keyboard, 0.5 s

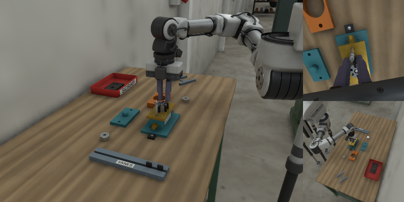R 36 344 746, 0 100 -1, 93 0 -37, 15. Base. Camera 1316, -1 43 90, 100 2 0

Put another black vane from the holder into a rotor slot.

> a15 r45 s61 q21
